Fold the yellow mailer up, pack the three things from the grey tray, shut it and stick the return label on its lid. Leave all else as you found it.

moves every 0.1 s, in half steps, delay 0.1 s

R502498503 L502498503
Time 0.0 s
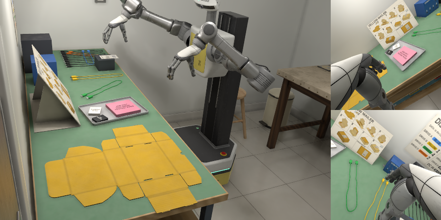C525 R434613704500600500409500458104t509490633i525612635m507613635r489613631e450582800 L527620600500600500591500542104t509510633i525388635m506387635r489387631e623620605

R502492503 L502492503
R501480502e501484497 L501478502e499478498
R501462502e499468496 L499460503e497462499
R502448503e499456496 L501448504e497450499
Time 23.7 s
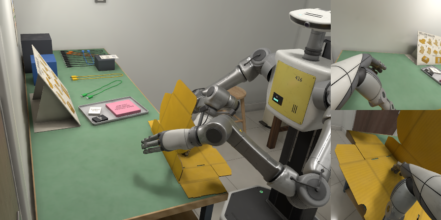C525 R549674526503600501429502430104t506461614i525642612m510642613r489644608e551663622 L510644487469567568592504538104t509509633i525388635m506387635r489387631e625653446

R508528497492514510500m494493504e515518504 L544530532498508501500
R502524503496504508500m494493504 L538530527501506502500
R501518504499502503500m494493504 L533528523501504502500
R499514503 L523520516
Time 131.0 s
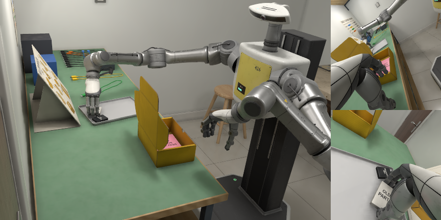C525 R428668588500600498513498401065t512510634i525591636m507591635r489590632e496621658 L558635484494600506563509423069t512491634i525406636m507406635r489406631e649630444

R501498502t501522498
R501490502t501522498
R501474502t501522498
R502440503t501522498
R507408503t501522498
R517392500500504500500t501522498i500489499
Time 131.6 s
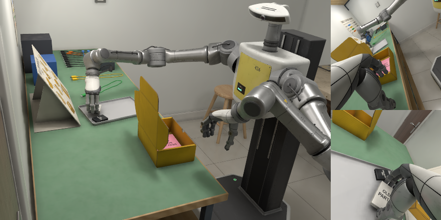C525 R428663588500600498513498401064t512510634i525591636m507591635r489591632e496618659 L558635484494600506563509423069t512491634i525406636m507406635r489406631e649630444

R533402499500510500500t501522498e501462533
R561434497500518500500t501522498e514482566
R591468495500526500500t501522497e524502588
R609490492499530498500t500522497e530510589
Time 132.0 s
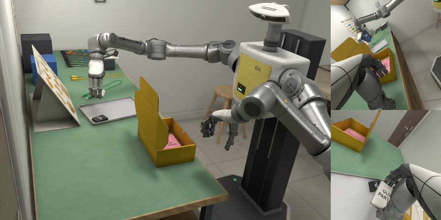C525 R435644588499600498506498400064t512510634i525591636m507591635r489591632e497611668 L558635484494600507563509423069t512491634i525406636m507406635r489406631e649629445

R612496490499530498500t500522497
R611498488499530498500t500522498i499489499
R611498488499530498500t500522498
R611498491497530499500t500522498
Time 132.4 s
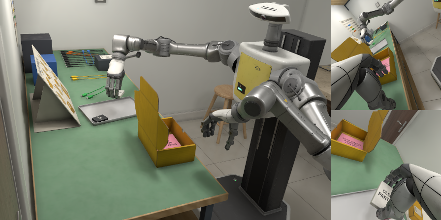C525 R457643586498600499484499401064t512510634i525591636m507591635r489591632e503612685 L558635484494600506563509423069t512491634i525406636m507406635r489406631e649629445

R610498490496530498500t500522497
R610498487498530497500t500522497
R606498480501530497500t500522497
R591498456501528497500t500522498
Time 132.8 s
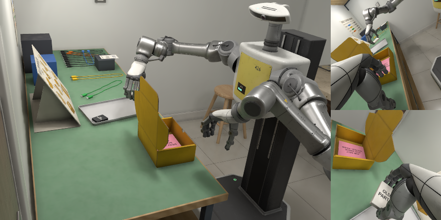C525 R480642583498600498462497407064t512510634i525591635m507591635r489591632e507613692 L558635484494600506563509423069t512491634i525406636m507406635r489406631e649630444

R576498430499526498500t500522498
R559500410500522500500t500522498
R546498402500518500500t500522497
R541498398500516500500t500522497
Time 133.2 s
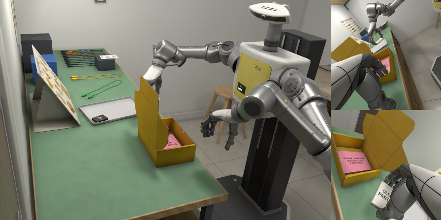C525 R496642570498600498445498416064t512510634i525591635m507591635r489591632e501618678 L558635484494600506563508423069t512491634i525406636m507406635r489406631e648629444

R540498399500516500500t500522497
R541498401500518500500t500522498
R541498401500518500500t500522498
R541500401498518501500t500522498
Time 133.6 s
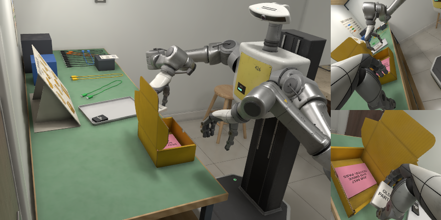C525 R504642549499600499435498424064t512510634i525591635m507591635r489591632e495621650 L558635484494600506563508423069t512491634i525406636m507406635r489406631e648629444

R541500401498516501500t500522497
R541500401498516501500t500522497e518492378
R539504405498516501500t500522497e523490386
R532526417498514501500t500522498
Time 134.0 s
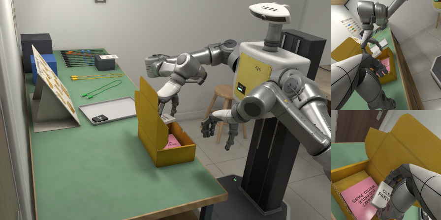C525 R512643528499600499426498433064t512510634i525591635m507591635r489591632e497620623 L558635483494600506563508423069t512491634i525406636m507406635r489406631e648629444

R523556435498512501500t500522498
R510584462t500522498
R498594487t500522498
R496570501t500522497
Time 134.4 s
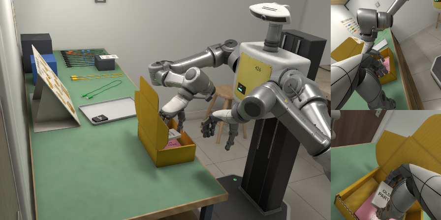C525 R517653513498600499420498440064t512510634i525591635m507591635r489591632e503624608 L558635483494600506563509423069t512491634i525406636m507406635r489406631e648629444

R498536504t500522497
R501516504t500522497e501506504
R501514504t500522498e501504504
R499508503t500522498e499502503
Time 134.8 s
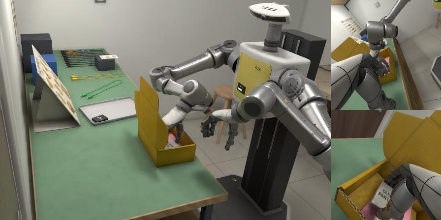C525 R517663513498600499421498439064t512510634i525591635m507591635r489591632e504630610 L558635484494600506563509423069t512491634i525406636m507406635r489406631e648629444

R499502503t500522498
Rt500522497
Rt500522497
Rt500517499i499492500m500495500
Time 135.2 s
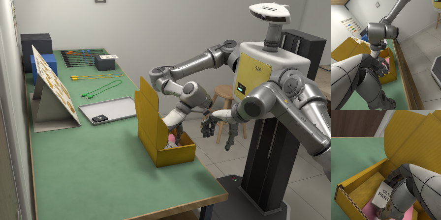C525 R517664513498600499421498439064t512510634i525591635m507591635r489591632e504631610 L558635484494600506563509423069t512491634i525406636m507406635r489406631e648629444

Rt500506500i500497500m500498500r500499500
Rt500499500i500501500m500501500r500501500
hold
Ri500501500m500501500r500501500
Rt500499500i500501500m500501500r500501500
Rt500498500i500503500m500503500r500503500
Rt499495500i500505500m500505500r500506500
Rt499497500i500504500r500505500
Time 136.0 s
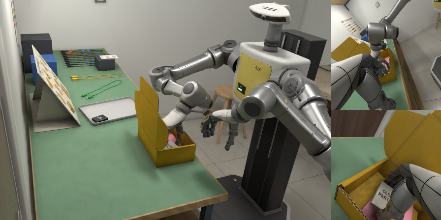C525 R517664513498600499421498439070t511507634i525594635m507593636r489593632e504631610 L558635484494600506563509423069t512491634i525406636m507406635r489406631e648629444

Ri500502500m500502500
hold
hold
R506454505t500501500r500498500
R510412510t500506500i500497500m500498500
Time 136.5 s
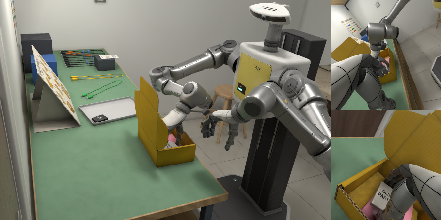C525 R517664513498600499421498439077t511504634i525597636m507597636r489598632e504631610 L558635484494600506563509423069t512491634i525406636m507406635r489406631e648629444

R504396527500500500500t500502500i500499500m500499500r500499500
R494408548t500504500i500498500m500499500e478452525
R478438574500496500500t500499500m500499500e474468557
R467470593e473490587
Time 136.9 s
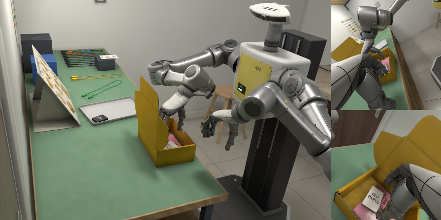C525 R517646518498600498421497439072t512507634i525596636m507596636r489596632e501622612 L558635483494600507563509423069t512491634i525406636m507406635r489406631e648629444

R461492605502496499500e477504604
R459498606502494499500e482506615
R459502606502494499500
R459502606502496499500
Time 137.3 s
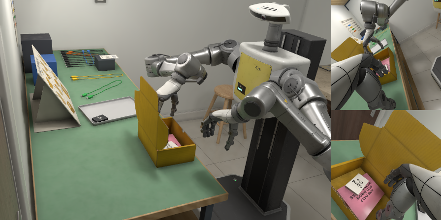C525 R509643537498600498423497437072t511507634i525595636m507595636r489596632e496621633 L558635484494600507563509423069t512491634i525406636m507406635r489406631e648630444

R459500606502496499500
R459500606503494501500
R460502603502494499500
R455502600502496499500
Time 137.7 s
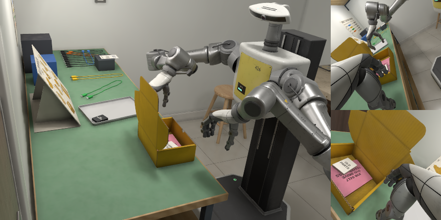C525 R501643559498600498425498434072t511507634i525595636m507595636r489596632e497622658 L558635484494600507563509423069t512491634i525406636m507406635r489406631e649630445

R437500585502496499500
R419500566500496500500e527476584
R405500535500496500500e515482546
R396498509500496500500
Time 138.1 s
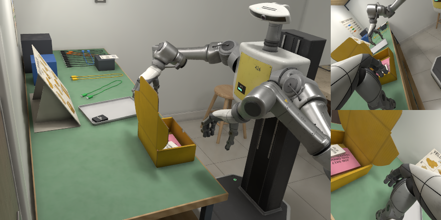C525 R488644576499600499428498431072t511507634i525595636m507595636r489596632e502619681 L558635484494600507563509423069t512491634i525406636m507406635r489406631e649630445

R394498491500496500500
R392498485
R394496484499498503500
R395500485499498503500
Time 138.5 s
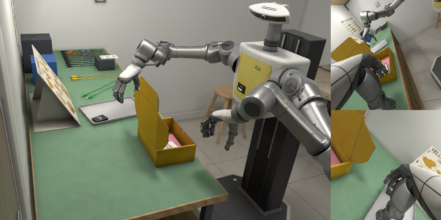C525 R466644576500600499430499429072t511507634i525595636m507595636r489596632e501617679 L558635484494600506563509423069t512491634i525406636m507406635r489406631e649629445

R397512484498496504500
R406530485
R437562490
R472584495499500503500
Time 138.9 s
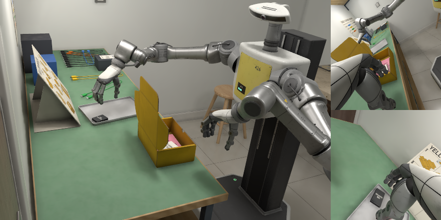C525 R444646573499600499432499427072t511507634i525595636m507595636r489596632e498617671 L558635484494600506563509423069t512491634i525406636m507406635r489406631e649629445

R494564499
hold
hold
R504500499
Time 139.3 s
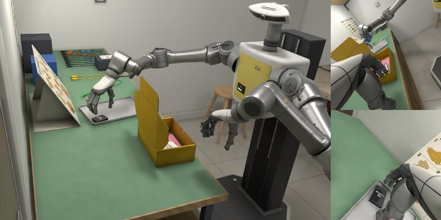C525 R440658572499600499432498427072t511507634i525595636m507595636r489596632e499624669 L558635484494600506563509423069t512491634i525406636m507406635r489406631e649629445

hold
hold
hold
R502500499
hold
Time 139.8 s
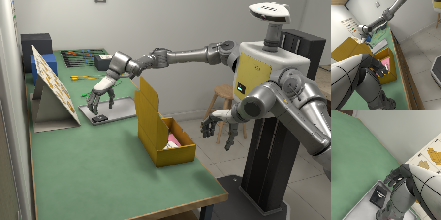C525 R440658572498600499432498427072t511507634i525595636m507595636r489596632e499624669 L558635484494600506563509423069t512491634i525406636m507406635r489406631e649629445

hold
hold
R499524503500498500500
R498546501
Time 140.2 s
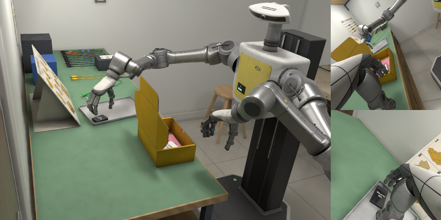C525 R440659572498600499432498427072t511507634i525595636m507595636r489596632e499624669 L558635484494600506563509423069t512491634i525406636m507406635r489406631e649629445

R498546501e504516499
R501522504e502508499
R508508511e503504508
R516504516
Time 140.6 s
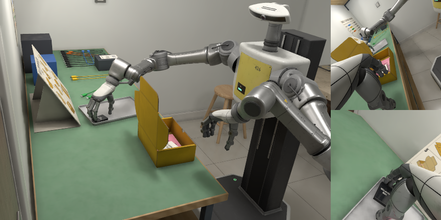C525 R440666572498600498432497426072t511507634i525595635m507596635r489596632e500627669 L558635484494600506563509423069t512491634i525406636m507406635r489406631e649629444

R519504521m499499500
R520504522
R514502517
R505498507
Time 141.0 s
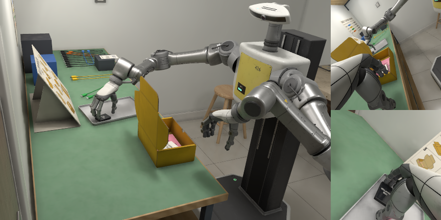C525 R443666575497600498432497427073t511507634i525595635m506596635r489596632e502627673 L558635484494600506563509423069t512491634i525406636m507406635r489406631e649630444

R494486495
R488476486
R492478489
hold
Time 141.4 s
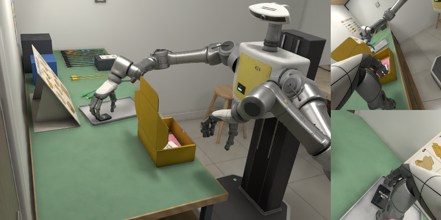C525 R442663574498600499432498426072t511507634i525595636m506595635r489596632e501626672 L558635484494600506563509423069t512491634i525406636m507406635r489406631e649630444

hold
hold
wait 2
R497504499500498500500
R493508497
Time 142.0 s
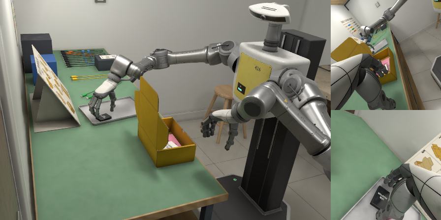C525 R442663574498600499432498427072t511507634i525595636m506595635r489596632e500625671 L558635484494600506563509423069t512491634i525406636m507406635r489406631e649630444

R495514496
R499518498
R501520502
R501516502
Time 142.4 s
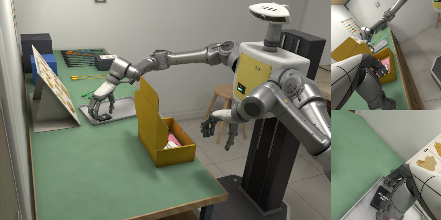C525 R440666573499600499433498426072t511507634i525595636m506595635r489596632e500627670 L558635484494600506563509423069t512491634i525406636m507406635r489406631e649630444

R501508502
hold
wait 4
R501496502
hold
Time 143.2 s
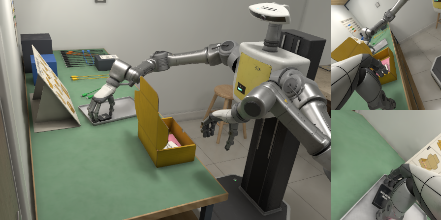C525 R440668573499600499433498426072t511507634i525595636m506595635r489596632e501628670 L558635484494600506563509423069t512491634i525406636m507406635r489406631e649630444

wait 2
Rt501503500i500497500m501497500r500497500
Rt501507500i500493500m501493500r500494500
Rt502510500i500490500m500490500r500491500
Rt502511500i500489500m500489500r500489500
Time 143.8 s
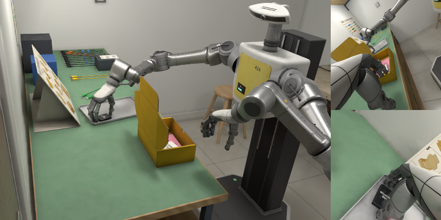C525 R440668573498600499433498426067t512509634i525592636m507592635r489593632e501628670 L558635484494600506563509423069t512491634i525406636m507406635r489406631e649630444

Rt501506500i500494500m500494500r500493500
Rt500507500i499498500m500501500
Rt501515498i499495499m500500499r500498499
Rt501522497i499492499m500497499r500497499
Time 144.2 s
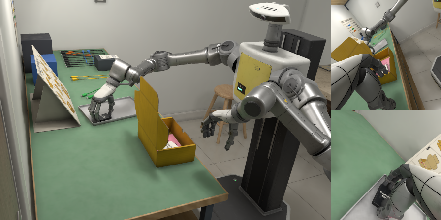C525 R440668573498600499433498426057t512513634i525586636m507586636r489585632e501628670 L558635484494600506563509423069t512491634i525406636m507406635r489406631e649630444

Rt501520497i499490499m500495499
Rt501521497i499486498m500492499r500497500
Rt501520497
Rt501521497
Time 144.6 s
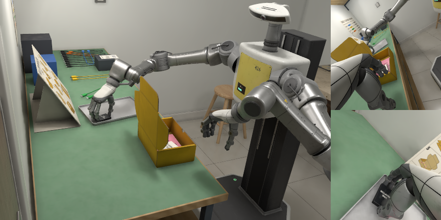C525 R440668573498600499433498426055t513515634i525586635m507586635r489585631e501628670 L558635484494600506563509423069t512491634i525406636m507406635r489406631e649630444

Rt501521497i499488499
Rt501521497
Rt501521497
R501494502t501521497
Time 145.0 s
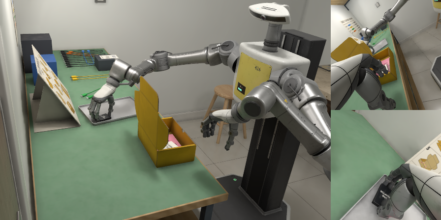C525 R440668573498600499433498426055t513515634i525586636m507586635r489585632e501628670 L558635484494600506563509423069t512491634i525406636m507406635r489406631e649630444

R502484503t501521497
R502458503t501521497
R501422502t501521497
R509398503t501521497
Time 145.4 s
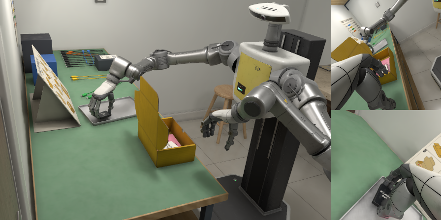C525 R440663573498600499433498426055t513515634i525586636m507586635r489585632e500626670 L558635484494600506563509423069t512491634i525406636m507406635r489406631e649630444

R523392506t501521497
R551418511500502500500t500521497
R579452516500506500500t500521497
R601482520499506498500t500521497e513492540
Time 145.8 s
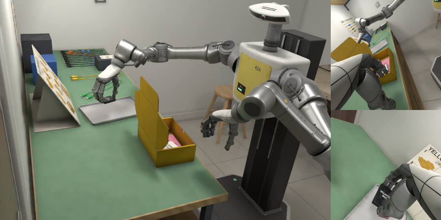C525 R447644574498600498432497427055t513515634i525586636m507586635r489585632e499617672 L558635484494600507563509423069t512491634i525406636m507406635r489406631e649630444

R608494522501506497500t500521497
R611498523501508497500t500521497
R610498521501508497500t500521497
R611498516501506497500t500521496i500488498
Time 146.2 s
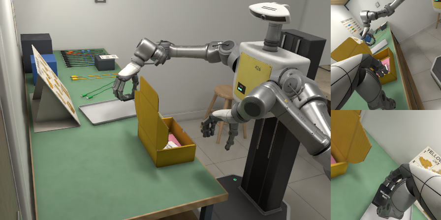C525 R469642578498600498428497431055t513515634i525586636m507586635r489585632e502616681 L558635484494600507563509423069t512491634i525406636m507406635r489406631e649629445

R612498510502506499500t500521496
R600500486502506499500t500521497
R581500449501506497500t500521497
R562500418501506497500t500522497r500497499
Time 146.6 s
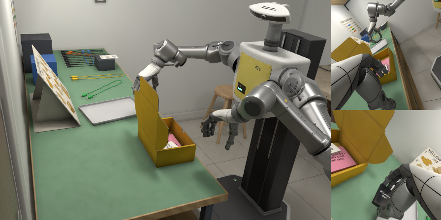C525 R490642578497600498425497434055t513515634i525586635m507586635r489585632e503618683 L558635484494600506563509423069t512491634i525406636m507406635r489406631e649629445

R550500400t500522497
R543500397502504499500t500522497
R541498398500504500500t500522497r500498500e481500374
R541498401500504500500t500522497
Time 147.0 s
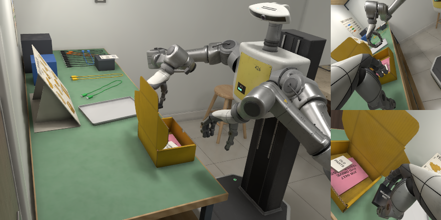C525 R500642557499600499422498437055t513515634i526586635m507586635r489584631e496621658 L558635483494600506563508423069t512491634i525406636m507406635r489406631e648629444

R540498399498504501500t500522497
R535516407t500522497
R528542422498502501500t500522497
R517570447497502499500t500522497
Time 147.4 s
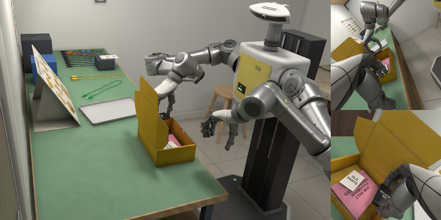C525 R508645537498600500421498439055t513515634i526586635m507586635r489584631e496621634 L558635483494600506563509423069t512491634i525406636m507406635r489406631e649629444

R505592475t500522496e516554491
R497586495t500522496
R496554505t500522496
R499526506t500521496
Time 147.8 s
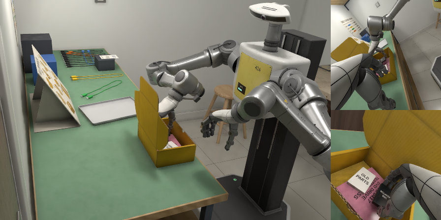C525 R509661531499600499420498440055t513515634i526586635m507586636r489584631e499630628 L558635484494600506563509423069t512491634i525406636m507406635r489406631e648629444

R501514504t500521496
R501510502t500521497
Rt500521497
Rt500521497
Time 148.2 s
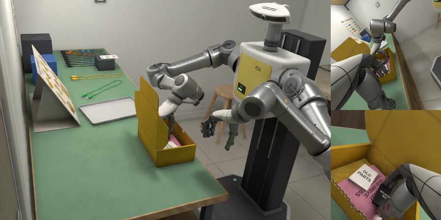C525 R509664531498600498420498439055t513515634i526586635m507586635r489584631e500633630 L558635484494600506563509423069t512491634i525406636m507406635r489406631e649629444

R501500504t500522497
Rt500522497
Rt500521497
Rt500516498i499491499m499495499
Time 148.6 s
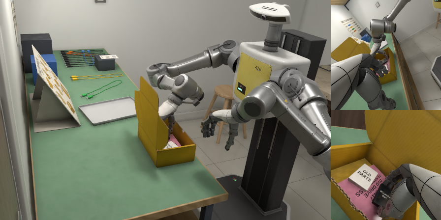C525 R509664531498600498420498439055t513515634i526586635m507586635r489584631e500633630 L558635484494600506563509423069t512491634i525406636m507406635r489406631e649629444

Rt500505500i500497500m500498500r500499500
Rt500499500i500501500m500501500r500501500
hold
Ri500501500m500501500r500502500
Rt500499500i500501500m500501500
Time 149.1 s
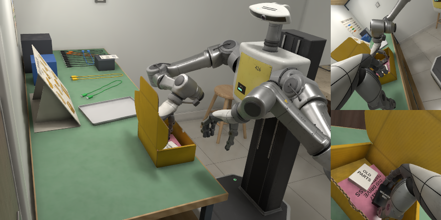C525 R509664531498600498420498439058t512513634i526587635m507587636r489585631e500633630 L558635484494600506563509423069t512491634i525406636m507406635r489406631e648629444

Rt500498500i500503500m500503500r500504500
Rt499495500i500505500m500505500r500507500
Rt499497500i499504500
hold
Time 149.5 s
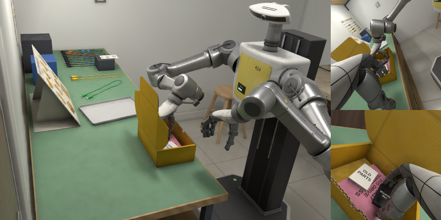C525 R509665531499600498420498439065t512510634i526591635m507591636r489591631e500633630 L558635484494600506563509423069t512491634i525406636m507406635r489406631e648629444

hold
Rt500501500m499500500
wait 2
R502454503t500499500i500501500m500501500r500501500
R506408505
R505386511501494502500i500501500e480428492
